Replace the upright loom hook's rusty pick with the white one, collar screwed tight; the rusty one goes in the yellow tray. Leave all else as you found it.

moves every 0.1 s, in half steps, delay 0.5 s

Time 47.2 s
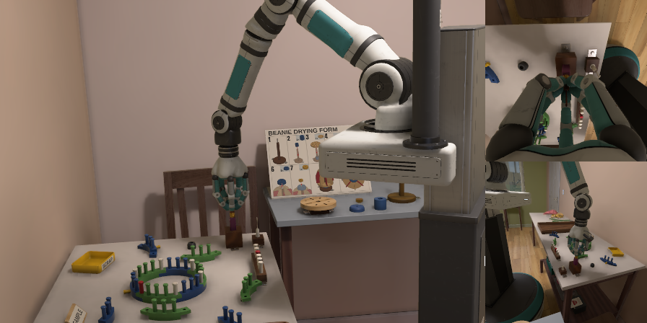C512 R485629696500600500563500422008t500488647i512496647m507510646r493510646l488496647e530481662

R503482500t500509495i488504492m493490493r507490492l512504492
R503470500
R503464500r507490493
R500466500m492490493
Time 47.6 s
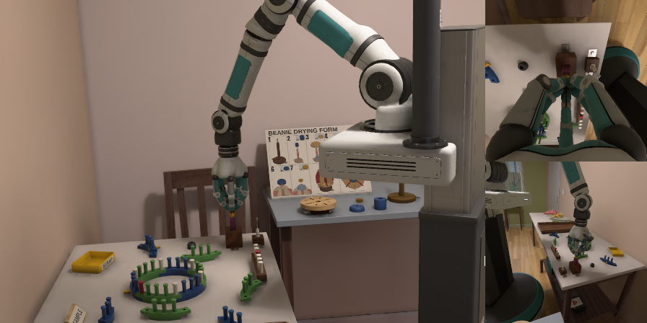C512 R485629696500600500563500422006t500489646i510497646m507509645r494509646l490497646e530481662

R501476499i487504492m492490492r508489492l512504492
Rt500509495
R503496500
hold
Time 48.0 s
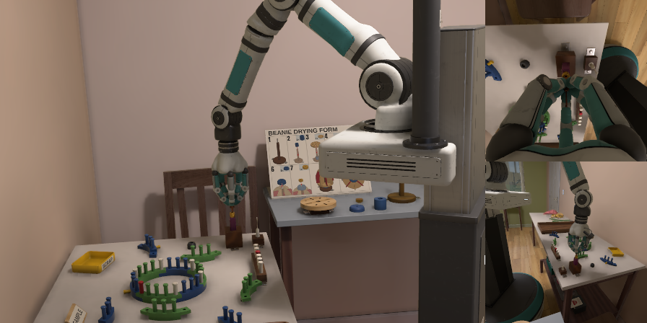C512 R485623696500600500563500422005t500490646i510497646m506509645r494509645l490497645e532478660

hold
hold
R492496497501498501500
R478494490503494503500
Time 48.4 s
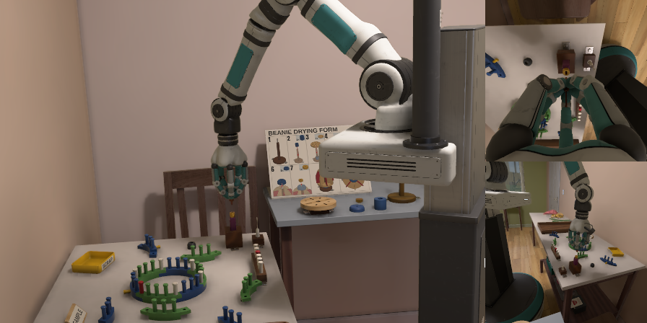C512 R485620696500600500563500422005t500490646i510497646m506509645r494509645l490497645e534476659

R459492481505490506500
R441490472506488510500
R423490464508484515500
R410492459509482516500
R406496458509482516500
R405498459509484516500
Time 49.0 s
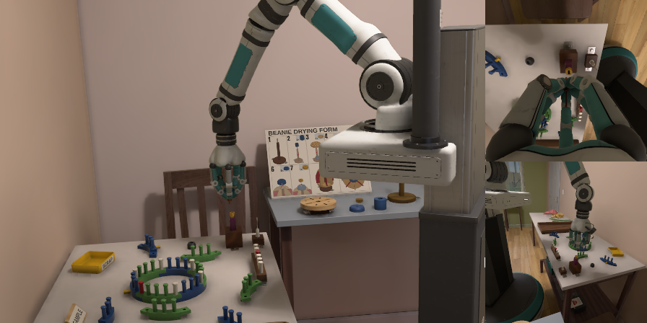C512 R481620694499600501565502424005t500490646i510497646m506509645r494509645l490497645e532476657

R406502458507484517500
R407508459507484517500
R407512459506486519500
R407516459505488517500
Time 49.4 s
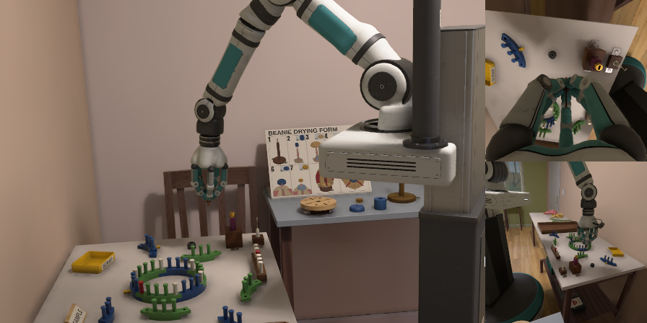C512 R463618686488599507573513433005t500490646i510497646m506509645r494509645l490497645e527478651

R409522461505488517500
R410526462505488517500
R412528461505488517500m492490493l512503493
R414528461505490517500
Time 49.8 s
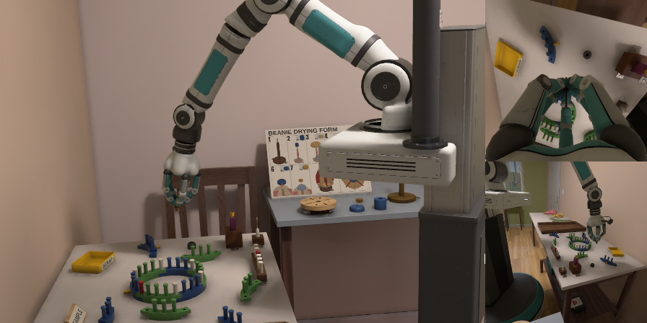C512 R442620677476596511578526443005t500490646i510497646m506509645r494509645l490497645e519484645

R423526467505492517500
R435522472503492516500
R457514482501494510500i488505493r507490493
R477508489501498507500
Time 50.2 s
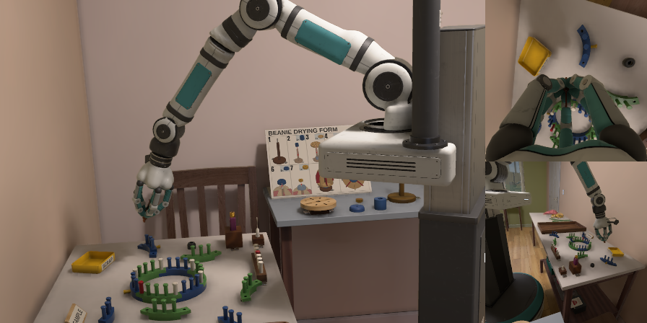C512 R421625668463592511579537452005t500490646i510497646m506509645r494509645l490497645e510494641

R489502497
hold
Rt500508495i489504493m493491493l511503494
Rr507491493
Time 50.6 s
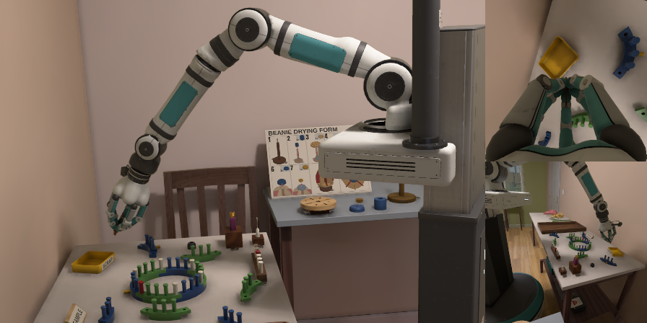C512 R404631661453588511578547458005t500490646i510497646m506509645r494509645l490497646e505504638

Rl510503494
Rm493491494
hold
hold
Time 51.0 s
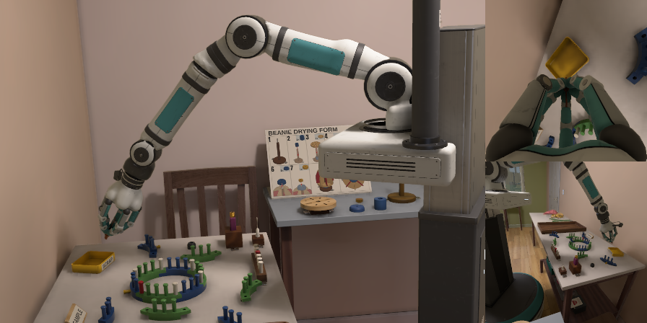C512 R402632660451587511577549458005t500490646i510497646m506509645r494509645l490497646e504506638

hold
hold
R501496501
hold
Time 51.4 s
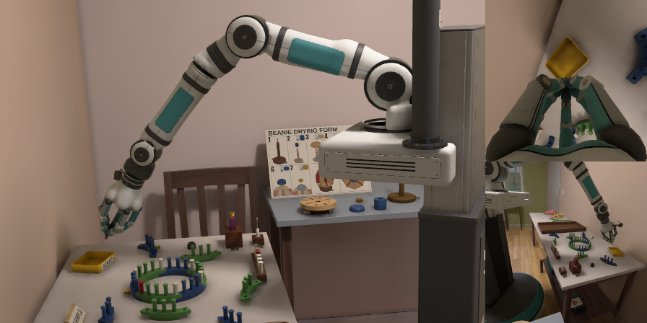C512 R402632660451587511577549458005t500490646i510497646m506509646r494509645l490497646e504506638

hold
R503498500
R499500501
R491506502
R477516504
R460528509
R447538512
R443550514
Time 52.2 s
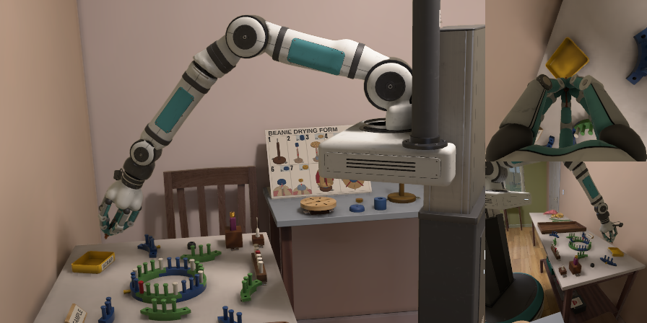C512 R402631660451587511577549458005t500490646i510497646m506509646r494509645l490497646e504506638

R448554511
R463552509
R478540506
R490526504
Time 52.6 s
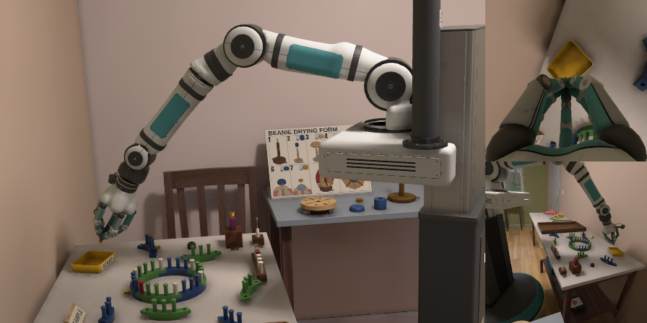C512 R394636662452587511577548458005t500490646i510497646m506509646r494509645l490497646e500518639

R494512502t500504498i494502497m496495497r503495497l505502497
R499504501t500499500i499500500m500499500r500499500l501500500
R501500501i501500500m500501500r500501500l499500500
Rm500501500r500501500
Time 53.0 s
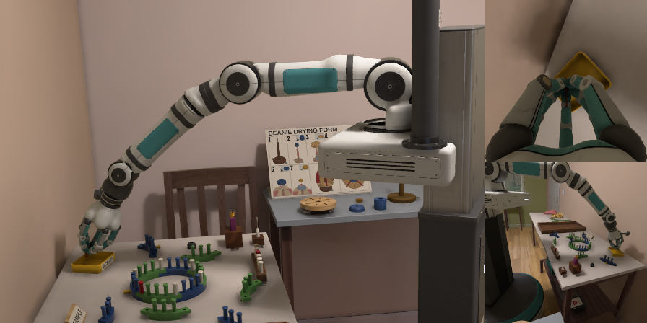C512 R384648664452587511577548458005t500490646i510497646m506509646r494509645l490497646e499539639

Rt500500499i501500499m500501499r500501499l499500499
Rt500499499m501501499r499501499
Rt500495500i505498500m503504500r497504500l495498500
Rt500491500i508497500m505507500r495507500l492497500
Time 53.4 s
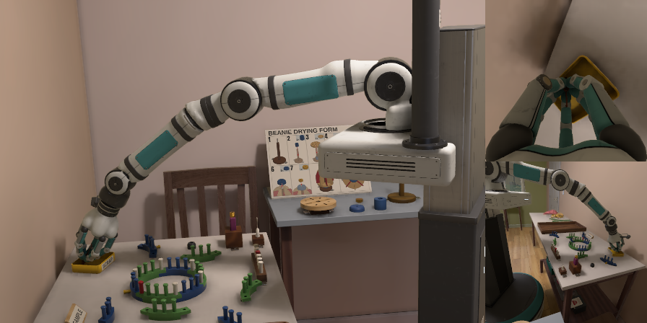C512 R383651664451587511577548458007t500488646i511496647m507509646r493509646l489497646e499544639

Rt500491501i509497501m505507501r495507501l491497501
hold
hold
Rm501501500
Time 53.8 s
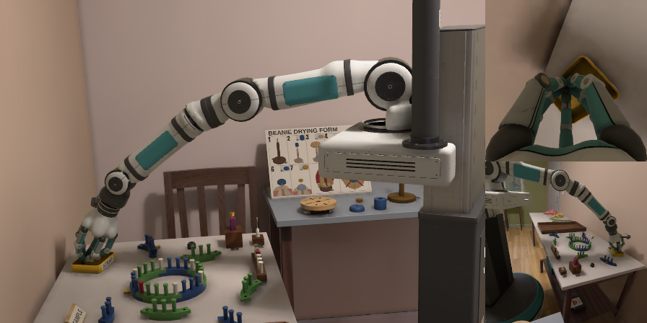C512 R383651664451587511577549458010t500487645i512496646m508511646r492511645l488497646e499544639

hold
hold
R507488499496504501500
R514474498493510501500
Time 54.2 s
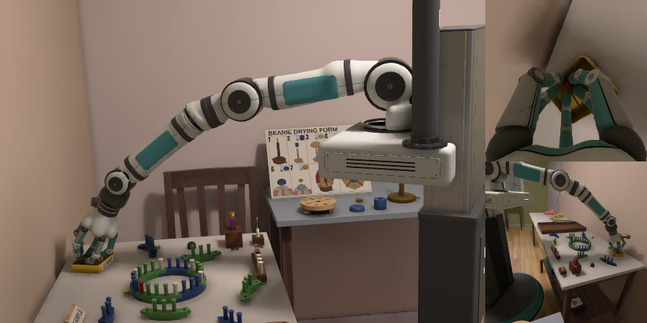C512 R383651664451587511577549458028t500478646i521493647m513518647r487518646l479494647e499544639

R523450496493514501500
R533432495493514501500
R546416497493514501500
R559416504492514497500
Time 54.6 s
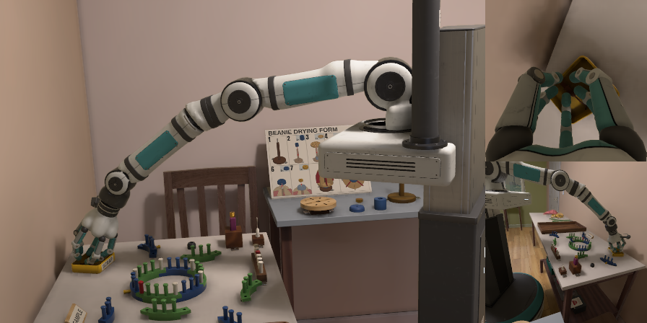C512 R383651664451587511577548458029t500478646i522493647m513519646r487518646l478493647e499542639

R570432513492516494500
R578454519491518492500
R578472522489520491500
R577480523489520488500
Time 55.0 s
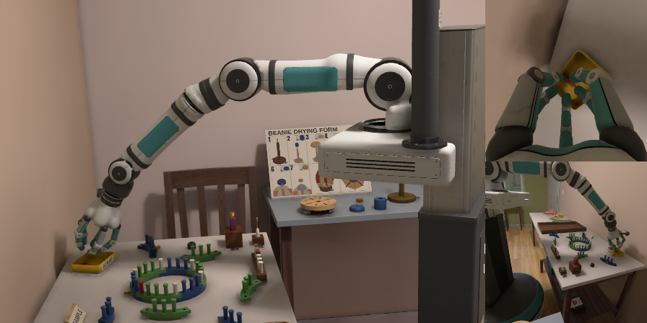C512 R388640663451587511571547448029t500478646i522493647m513519646r487518646l478493647e500521639

R577482523491520490500
R577482523491520490500
R577482523491522490500
R575482524491522490500
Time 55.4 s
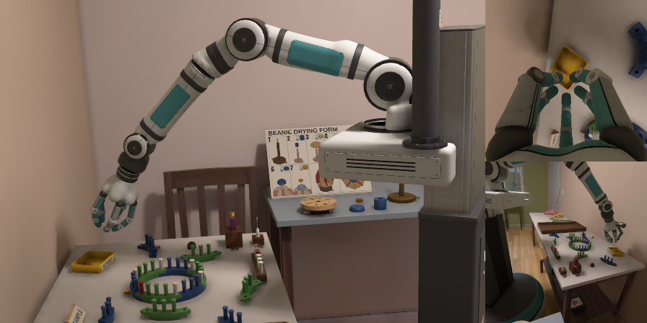C512 R403627666456589511566541436029t500478646i522493647m513519646r487518646l478493647e506502641

R578484524491522490500
R581486525492522488500
R584486525492524488500
R588488526491526490500
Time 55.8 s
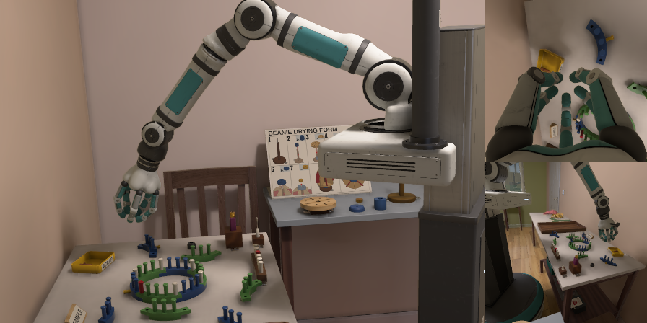C512 R420624671464593511557531424029t500478646i522493647m513519646r487518646l478493647e512492643

R589490528491526490500
R592492528492526488500
R595494528492528488500
R599496530494530490500
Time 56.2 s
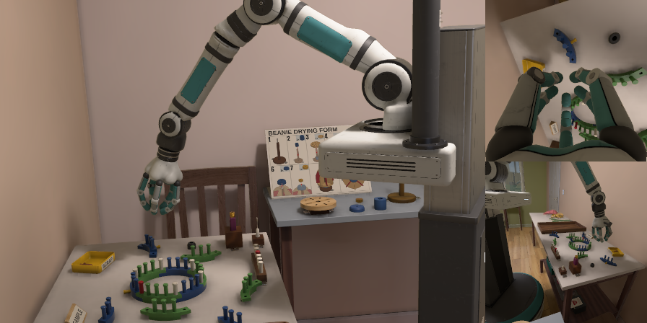C512 R437621676473596510546522414029t500478646i522493647m513519646r487518646l478493647e519484646

R603498532492530491500
R603500532491532490500
R603502532492534488500
R603504532494534490500
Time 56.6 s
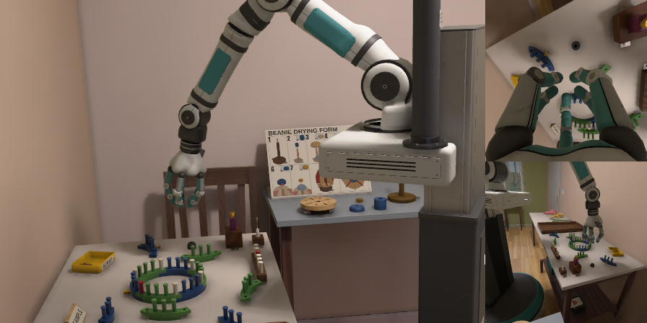C512 R457619682483598508529513405029t500478646i522493647m513519646r487518646l478493647e526477650

R600512531492534491500
R593526530492532491500
R570550521496524493500
R543570512498512494500
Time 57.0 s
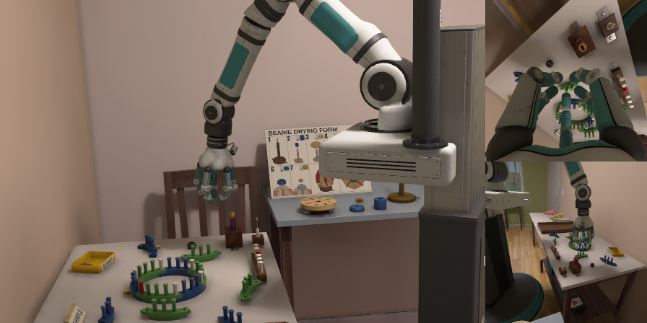C512 R479619688491600505506506400029t500478646i522493647m513519646r487518646l478493647e534473654

R521578505
R507572502
R501552499501500501500
R501532499
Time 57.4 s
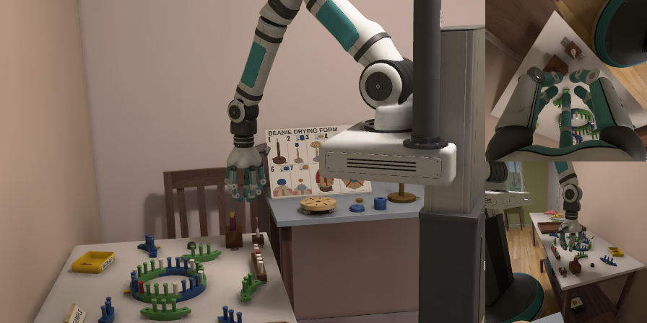C512 R499624695499600501482500402029t500478646i522493647m513519646r487518646l478493647e538474662

R501514499
hold
hold
hold
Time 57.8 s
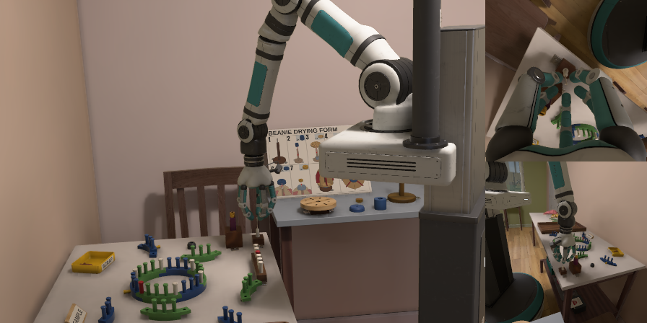C512 R503640696501600500478500402029t500478646i522493647m513519646r487518646l478493647e533485669

hold
hold
hold
R500500500
hold
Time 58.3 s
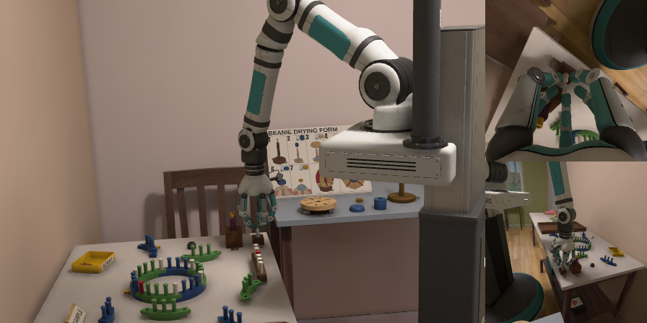C512 R503643696500600500478500402029t500478646i522493647m513519646r487518646l478493647e532486670

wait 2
R503508500
R501518501
R501524501
R503522500t500501500i498501500m499499500r501499500l502500500
R503512500t500505500i494502500m497496500r503496500l505501500
R501504501t500508500i491503500m495493500r505493500l509503500
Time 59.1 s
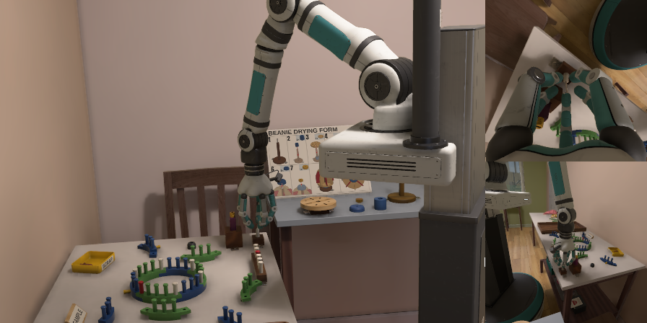C512 R503643696500600500478500402029t500478646i522493647m513519646r487518646l478493647e531487670

Rt500510500i494502499m494491500r506491500l506502499
Rt500505500i494502499m497496500r503495500l506502499
R501498499t500502500i497501499m498497499
Rt500503498i493502497m497495497r503495497l507502497
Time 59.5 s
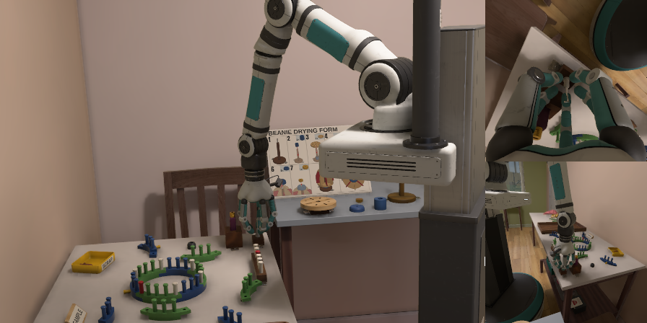C512 R503648696500600500478500402028t500478646i521493647m513518646r487518646l479493647e530490672

Rt500501500i499500500m499499500r501498500l501500500
Ri499500500m499499500r501498499l501500500
Rt500505497i493502496m495494496r505493495l507502496
Rt500510494i486505491m491488491r509488490l514505491
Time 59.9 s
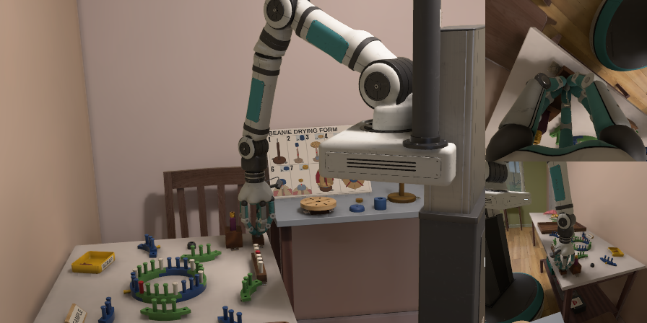C512 R503649696500600500478500402010t500487647i513496647m508511647r492511647l487496646e530491672

R503496500t500511493i485505490m491487490r510487490l515505490
R503488500
R500474500t500510494i485505490
R500450500l514505491
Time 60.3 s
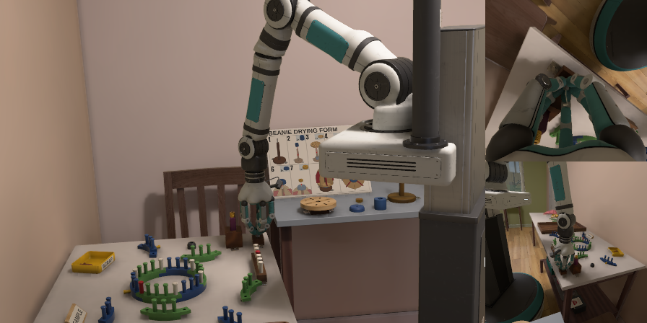C512 R503649696500600500478500402008t500488647i512496646m507510647r493509647l488496646e530491672

R501430499r510488490
R501410499
R494400500
R467414499
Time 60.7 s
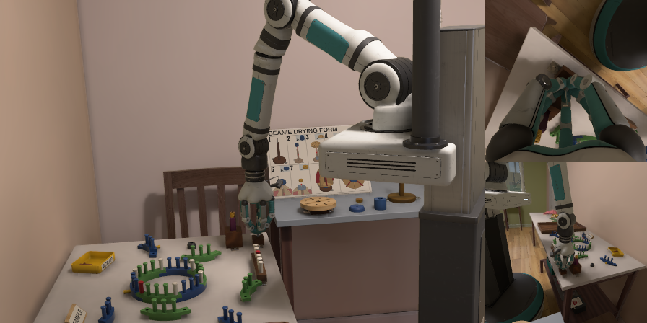C512 R503647696500600500478500402004t500489645i510497645m506508645r494508645l490496645e531489671

R439442498
R425474497
R429498499
R453516499
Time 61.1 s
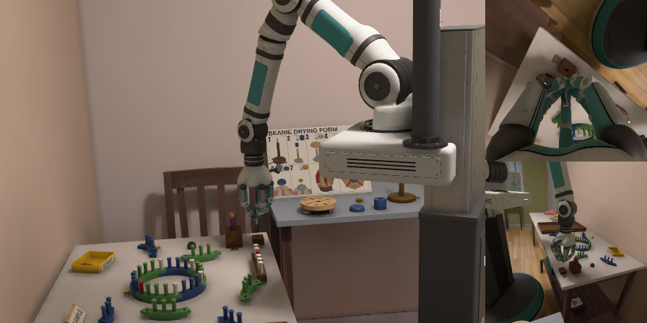C512 R503631696500600500478500402004t500490645i510497645m506508645r494508645l490497645e538475663

R480520499
R497512500
hold
R503500500
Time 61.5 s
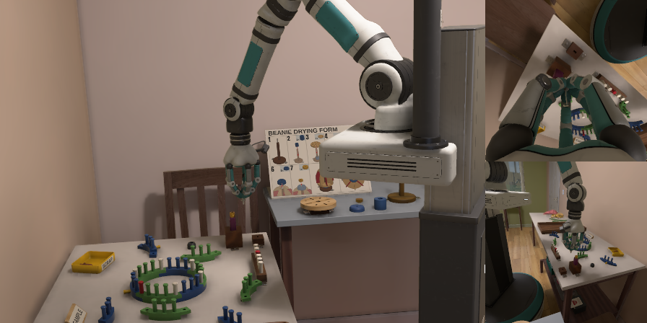C512 R489620696500600500478500402004t500490645i510497645m506508645r494508645l490497645e535475659

hold
hold
hold
hold
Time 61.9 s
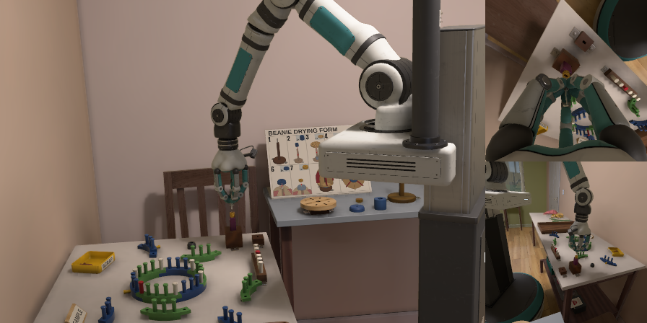C512 R485624696500600500478500402004t500490645i510497645m506508645r494508645l490497645e532478660

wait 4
R503502500500496500500
R503506500500490500500
R501508501500492500500
R500508500
R501506499
R501504499i485504491m492487490r509488491
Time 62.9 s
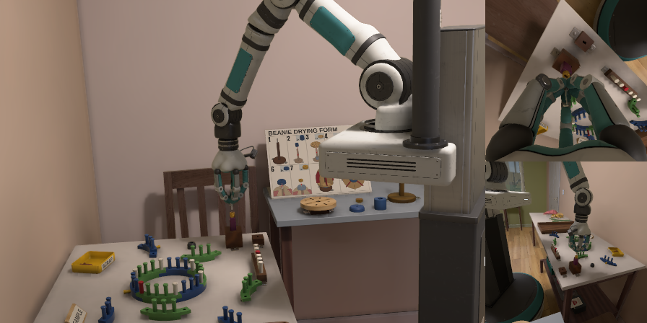C512 R485624696500600500479500402004t500490645i510497645m506508645r494508645l490497645e532478660

R503504500
R501504501
hold
hold
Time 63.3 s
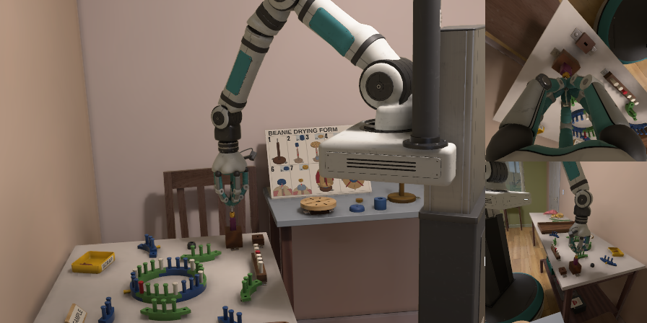C512 R485626696500600500483500401004t500490645i510497645m506508645r494508645l490497645e531480661

hold
R503502500
R503506500
R501508499
